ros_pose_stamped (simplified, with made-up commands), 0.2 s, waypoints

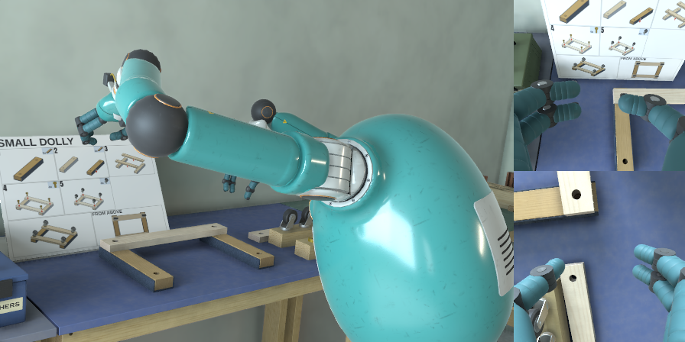R 524 -241 133, 11 25 -96, 92 -39 0, 71, tips 0 -45 145, 12 43 146, -12 43 146. L 593 246 310, 65 -26 -71, -37 -93 0, 34, tips 0 26 130, 12 -25 131, -12 -24 130. Base. Camera -349 1251 535, 47 -86 -19, -86 -50 9
right_pose: {position: {x: 0.5238, y: -0.2412, z: 0.1333}, orientation: {x: -0.827, y: -0.545, z: -0.114, w: 0.076}}
right_gripper: {position: 0.0706}
right_thumb: {thumb_x: 0.0000, thumb_y: -0.0448, thumb_z: 0.1451}
right_index: {index_x: 0.0115, index_y: 0.0429, index_z: 0.1465}
right_middle: {middle_x: -0.0115, middle_y: 0.0430, middle_z: 0.1462}
left_pose: {position: {x: 0.5934, y: 0.2458, z: 0.3103}, orientation: {x: 0.908, y: -0.175, z: 0.374, w: 0.073}}
left_gripper: {position: 0.0340}
left_thumb: {thumb_x: 0.0000, thumb_y: 0.0263, thumb_z: 0.1297}
left_index: {index_x: 0.0115, index_y: -0.0251, index_z: 0.1305}
left_middle: {middle_x: -0.0115, middle_y: -0.0245, middle_z: 0.1302}
base: {forward: 0.0000, left: 0.0000, turn_left: 0.000}

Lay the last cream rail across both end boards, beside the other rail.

right_pose: {position: {x: 0.5237, y: -0.2416, z: 0.1332}, orientation: {x: -0.827, y: -0.545, z: -0.116, w: 0.075}}
right_gripper: {position: 0.0714}
right_thumb: {thumb_x: 0.0000, thumb_y: -0.0459, thumb_z: 0.1451}
right_index: {index_x: 0.0115, index_y: 0.0433, index_z: 0.1465}
right_middle: {middle_x: -0.0115, middle_y: 0.0433, middle_z: 0.1463}
left_pose: {position: {x: 0.5933, y: 0.2453, z: 0.3102}, orientation: {x: 0.907, y: -0.181, z: 0.373, w: 0.070}}
left_gripper: {position: 0.0334}
left_thumb: {thumb_x: 0.0000, thumb_y: 0.0253, thumb_z: 0.1296}
left_index: {index_x: 0.0115, index_y: -0.0251, index_z: 0.1308}
left_middle: {middle_x: -0.0115, middle_y: -0.0248, middle_z: 0.1303}
base: {forward: -0.0018, left: -0.0303, turn_left: -0.032}
